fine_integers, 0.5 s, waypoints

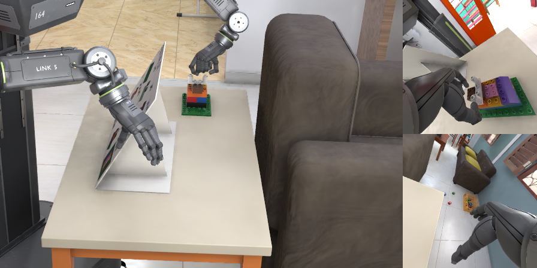R 520 -227 242, 0 0 -100, 100 0 0, 81, tips 13 -10 103, 18 89 104, 3 90 105, -11 90 102, -24 88 86. L 287 514 112, -1 -2 -100, 60 80 -2, 23, tips 14 -15 91, 14 -63 92, 5 -37 60, -8 -34 52, -18 -34 48. Base. Camera 1198 -1279 923, -40 80 -45, 88 47 5
52012,-22655,24160,-22202,-22206,30,8060,1254,-1035,10329,1775,8899,10427,331,8962,10528,-1055,8990,10218,-2366,8784,8576,28677,51422,11202,9892,29811,-400,2265,1368,-1481,9103,1387,-6345,9184,538,-3667,6045,-806,-3436,5181,-1841,-3377,4763,0,0,0

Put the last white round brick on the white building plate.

52002,-22678,24173,-22202,-22209,5,8060,1252,-1034,10329,1776,8898,10428,330,8961,10529,-1056,8989,10218,-2367,8784,8577,27056,50712,11420,15765,27165,-8,2270,1379,-1489,9094,1390,-6357,9180,538,-3679,6196,-802,-3414,5531,-1747,-3271,5055,6,2,1
